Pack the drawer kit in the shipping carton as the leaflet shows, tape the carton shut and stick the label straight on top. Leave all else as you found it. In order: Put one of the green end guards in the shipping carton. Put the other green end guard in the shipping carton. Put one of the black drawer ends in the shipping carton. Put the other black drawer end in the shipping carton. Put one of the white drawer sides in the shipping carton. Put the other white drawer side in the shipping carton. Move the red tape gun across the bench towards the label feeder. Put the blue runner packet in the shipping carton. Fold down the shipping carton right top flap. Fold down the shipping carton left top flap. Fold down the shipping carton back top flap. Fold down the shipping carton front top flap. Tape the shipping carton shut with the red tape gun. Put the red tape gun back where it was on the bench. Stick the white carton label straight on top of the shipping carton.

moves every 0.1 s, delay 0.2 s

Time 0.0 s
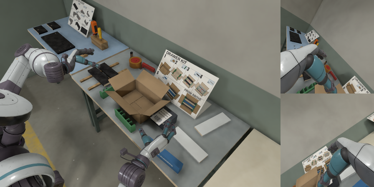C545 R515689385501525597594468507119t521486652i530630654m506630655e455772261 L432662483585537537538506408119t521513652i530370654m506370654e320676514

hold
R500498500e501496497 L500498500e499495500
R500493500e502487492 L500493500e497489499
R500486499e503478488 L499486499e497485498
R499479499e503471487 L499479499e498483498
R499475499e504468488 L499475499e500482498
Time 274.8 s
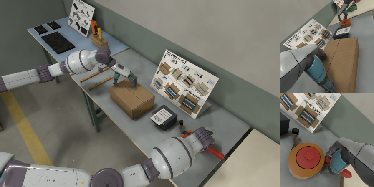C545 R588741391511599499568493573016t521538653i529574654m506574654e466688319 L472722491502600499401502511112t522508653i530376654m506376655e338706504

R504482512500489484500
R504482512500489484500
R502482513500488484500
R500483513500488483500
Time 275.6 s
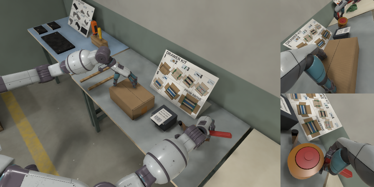C545 R592725400555583508533469589016t522538653i530574655m506574654e464691307 L472722491502600499401502511112t521508653i530376654m506376655e338706504

R492485511500488484500
R491482509500488484500
R487471500499490486500 Lt500495501
R482458490499491487500e495493468
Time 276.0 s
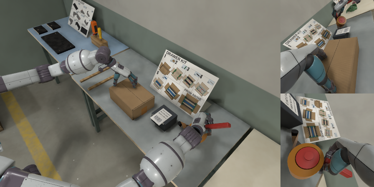C545 R591718405571568518510465593016t522538653i530574655m506574654e463695303 L472722491502600499401502511112t521508653i530376654m506376654e338706504

R478449483499491488500e494487462 Lt500495501m499500501
R475449483498491489500e493487464
R471453490498491489500e493488467
R466458499498491488500
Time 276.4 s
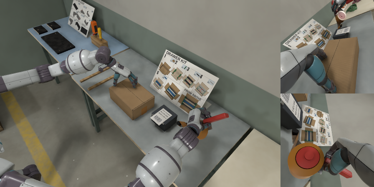C545 R585705404580555526493466594016t522538653i530574655m506574654e460694291 L472722491502600499401502511112t522508653i530376654m506376654e338706504

R459468511498491488500
R454476520498491488500 Lt501495501
R452487529497491488500
R453493533497492489500e498499495 Lm500500501
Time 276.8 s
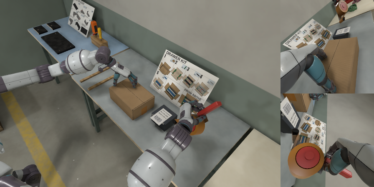C545 R570684402585539535475472593016t522538653i530574655m506574654e457690279 L472722491502600499401502511112t521508653i530376654m505376654e338706504

R453496536498492489500e499500498 Lt501494502
R453496536498492489500e500501501
R452497535498492489500
R453496535498492490500
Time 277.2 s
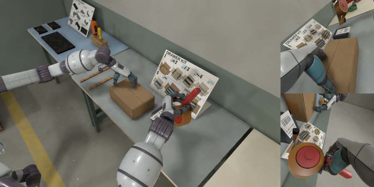C545 R551679415586526543461481590016t522538653i530574655m506574654e455689276 L472722491502600499401502511112t522508653i530376654m506376655e338706504

R453497535498492490500
R453495536498491489500
R454497535498491488500 Lt500496500
R456502533498492488500 Lm499500500
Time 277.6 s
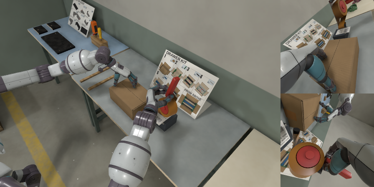C545 R532677429584515552449491586016t522538653i530574655m506574654e456693279 L472722491502600499401502511111t522507654i530376654m506375655e338706504

R469514524498493490500 Lt500496500
R483523514498494492500 Lt500496501m499501500
R496519505499496495500 Lt500496501
R500509501 L501510502
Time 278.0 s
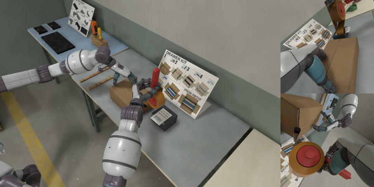C545 R515678442580503560440502580015t523538653i530575655m506574654e456697283 L472722491502600499401502511112t522508653i530376654m506375654e338706504

hold
R500500501499500500500
hold
Lt500496501
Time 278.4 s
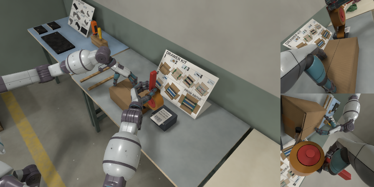C545 R514682443578500563437505578015t523538653i530575655m506573654e456695282 L472722491502600499401502511112t521508653i530376654m506376654e338706504

hold
hold
Rt501537485i499477490m500487494
R501500501
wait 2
R495508506496499497500
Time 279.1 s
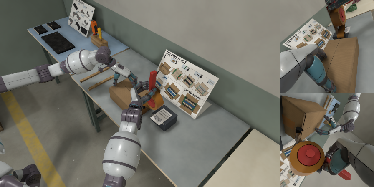C545 R513682443578500563437505578015t523538653i530575655m506573654e456695282 L472722491502600499401502511112t521508653i530376654m506376654e338706504

R490517511493498494500 Lt500497501
R487525514492498494500
R490525513494499495500
R492519511498500499500t500536485
R494511508502500502500 Lm500500501
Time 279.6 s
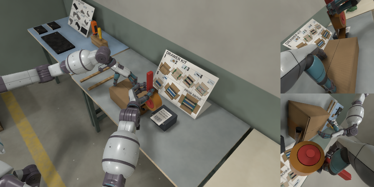C545 R510688446577500564436514576015t523539653i530575655m506573654e457697284 L472722491502600499401502511112t521508653i530376654m506376654e338706504

R495505507505500505500
R496501507506500506500 Lm500500501
R496500507506500506500 Lt500497500
R496500507507500506500
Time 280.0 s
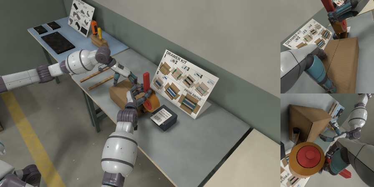C545 R507693449576500564436513576015t521539653i530574654m506574655e456702287 L472722491502600499401502511112t521508654i530376654m506376654e338706504

R496501506507500506500
R497501506507500506500t506536486i499480492m501483493
R497500506507500505500 Lt500497501
R497500506507500505500
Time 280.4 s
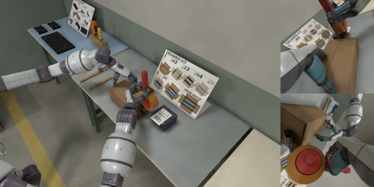C545 R505693452576501565435501576016t517538653i530572654m506576655e454708289 L472722491502600499401502511112t521508653i530376654m506376655e338706504

R498500504505500504500t510537485i499483492m500482492
R499500503 Lt500496501
hold
Rt513539485i499486494
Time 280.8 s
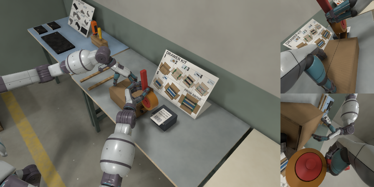C545 R504693453576500565436492576016t515537653i530570653m506577655e452713291 L472722491502600499401502510112t521508653i530376654m506376655e338706504

hold
R499501504503500502500
R497502508507500506500t515539485 Lt501496501
R496503510510500508500 Lt501495501
R495504511511500509500
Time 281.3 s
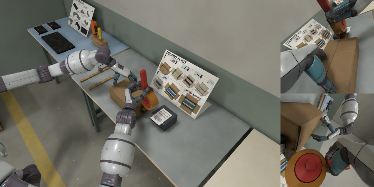C545 R504693454576500565436490576016t514537653i530569653m506577655e452714291 L472722491502600499401502510112t521508653i530376654m506376655e338706504

R496503509510500507500t519540485i500488495
Lm499500500
R499500503504500503500t524541485i499490496m500479491 Lt501494501
hold
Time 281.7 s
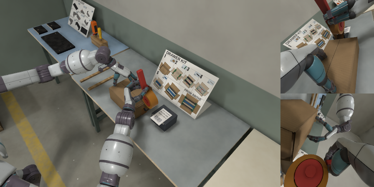C545 R503694456576500565437476574016t509536652i530567652m506578656e448722296 L472722491502600499401502511112t521508653i530376654m506376655e338706504

R499500503t525541484i499491496m500479490
R499500504502500502500 Lt501493502
R499500504499499502500t527542483 Lt501492502
R499501502497497502500
